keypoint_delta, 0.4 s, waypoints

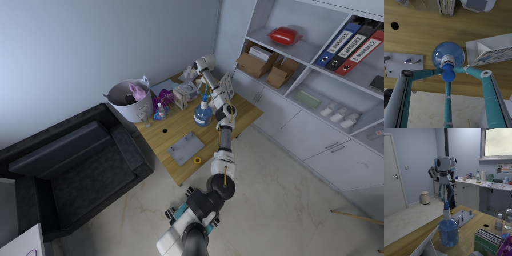R 108 759 803, 0 100 0, 96 0 28, 27, tips 0 -18 198, 18 11 199, -18 11 199. Base. Head -43 57. Camera 1124, 0 85 53, 100 0 0

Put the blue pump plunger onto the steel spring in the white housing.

R500509500514500503486500495t500512497i478489492m522491492 B500500500
